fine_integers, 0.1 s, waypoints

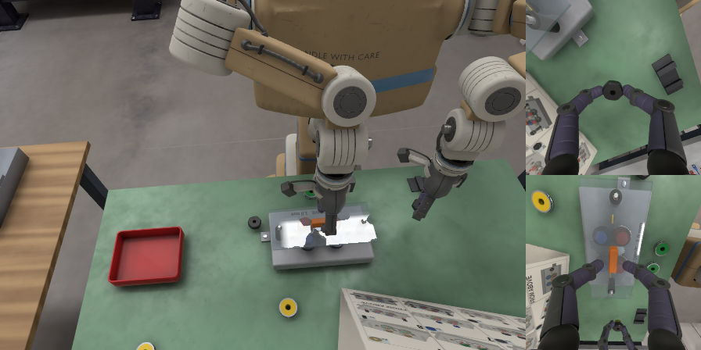R 384 -60 113, 0 0 -100, -100 -9 0, 28, tips 0 -23 146, 0 21 147. L 341 153 88, 0 0 -100, -88 48 0, 25, tips 0 20 145, 0 -21 147. Base. Camera 702 -147 731, -56 -5 -82, -3 100 -5
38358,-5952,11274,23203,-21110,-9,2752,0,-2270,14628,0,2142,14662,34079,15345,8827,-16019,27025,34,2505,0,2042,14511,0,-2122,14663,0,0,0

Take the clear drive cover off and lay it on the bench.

38325,-5906,9636,23116,-21241,2,2729,0,-2224,14660,0,2178,14672,34088,15276,8823,-16016,27025,42,1093,0,532,13909,0,268,13765,50,9,3
